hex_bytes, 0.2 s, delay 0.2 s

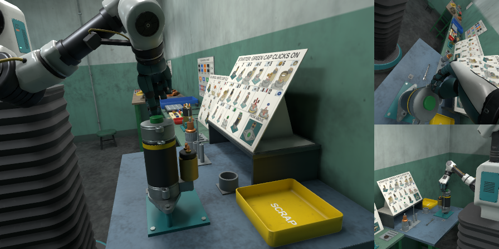R -88 110 557, 8 100 -3, -11 4 99, 0, tips 15 39 124, 23 53 125, 6 54 124, -10 43 56, -22 41 51. Base. Camera 361, -2 25 97, 100 7 0

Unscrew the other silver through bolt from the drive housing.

7F97FE7DC8038078A7FB280079981A80E83780B7FE82F80B800800800800800800800800800
